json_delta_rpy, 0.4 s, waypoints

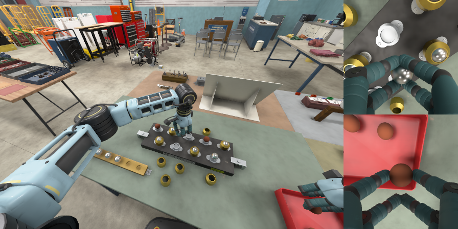R 274 -432 958, 1 1 -100, -1 100 1, 25, tips 19 -20 130, 19 21 131, -19 6 126, -19 -6 126. L 493 10 960, -1 1 -100, 80 60 0, 0, tips 20 4 128, 19 -7 129, -19 -6 129, -19 10 129. Base. Camera 135 9 1420, 72 10 -69, 14 -99 0

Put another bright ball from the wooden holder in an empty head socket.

{"right": {"position": {"x": -33.2, "y": -78.5, "z": -36.9}, "rotation": {"roll": -0.4, "pitch": 0.6, "yaw": -5.3}, "grip": 0.09, "thumb": {"thumb_x": 0.0, "thumb_y": 15.1, "thumb_z": -5.1}, "index": {"index_x": 0.0, "index_y": -25.0, "index_z": -10.0}, "middle": {"middle_x": 0.0, "middle_y": -8.0, "middle_z": -4.0}, "ring": {"ring_x": 0.0, "ring_y": 8.1, "ring_z": -4.1}}, "left": {"position": {"x": 27.6, "y": -42.4, "z": -22.9}, "rotation": {"roll": -0.4, "pitch": -0.7, "yaw": 0.0}, "thumb": {"thumb_x": -2.3, "thumb_y": -15.4, "thumb_z": -8.8}, "index": {"index_x": 0.0, "index_y": 25.0, "index_z": -16.0}, "middle": {"middle_x": 0.0, "middle_y": 25.5, "middle_z": -16.9}, "ring": {"ring_x": 0.0, "ring_y": -28.0, "ring_z": -17.7}}, "base": {"forward": -0.1, "left": 0.1, "turn_left": 0.0}}
